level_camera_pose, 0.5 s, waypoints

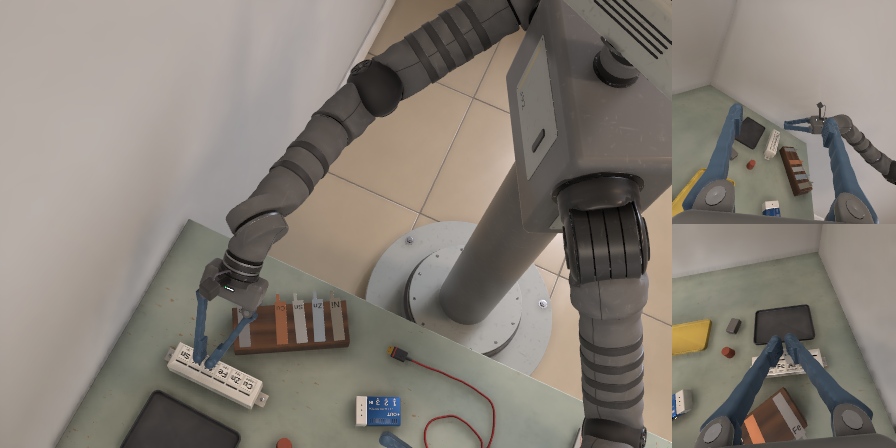R -131 1368 310, -33 63 -71, -91 -1 41, 4. L 122 1185 90, -94 7 34, 29 -40 87, 124. Camera 2315, 6 93 37, 100 -6 0
R467842327467563429409499541004 L530796272406507534529460587124

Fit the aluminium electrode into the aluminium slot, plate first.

R466843325467563429409499541000
